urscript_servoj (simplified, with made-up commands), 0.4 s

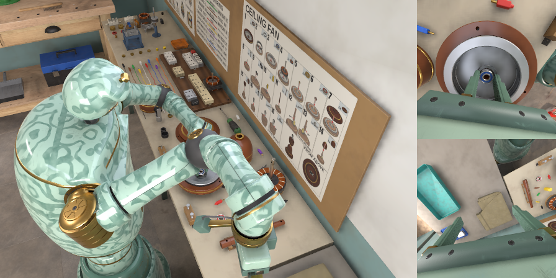R joints 118 -20 68 95 1 154 30, 399 -415 435, 0 0 -100, 0 100 0, 110. L joints 51 43 -64 123 100 -122 -136, 372 174 47, 0 -1 -100, -92 -38 0, 30. Torso joints 317. Base. Camera 287 -738 1103, 9 71 -70, 99 -13 -1
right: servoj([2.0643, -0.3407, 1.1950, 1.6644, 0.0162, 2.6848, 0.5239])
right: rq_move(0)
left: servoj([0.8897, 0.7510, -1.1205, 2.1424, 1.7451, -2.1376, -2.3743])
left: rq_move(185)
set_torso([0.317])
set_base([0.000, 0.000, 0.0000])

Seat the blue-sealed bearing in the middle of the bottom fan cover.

left: servoj([0.8737, 0.7488, -1.1189, 2.1341, 1.7220, -2.1255, -2.3905])
left: rq_move(208)
set_base([0.000, 0.000, -0.0001])
